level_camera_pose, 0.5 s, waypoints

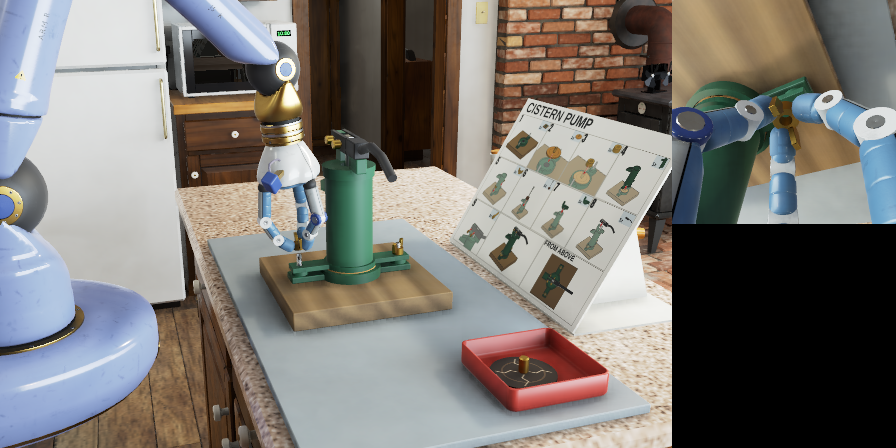R -61 355 1054, 11 99 3, -76 7 65, 13, tips 0 -13 146, 13 7 146, -13 7 146. Base. Camera 1377, 0 30 95, 100 2 0
R485589514511599503424507565013t500500500i500500500m500500500 B500500500

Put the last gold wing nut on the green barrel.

R484590519512599503424507565000t500507496i488494494m511497496
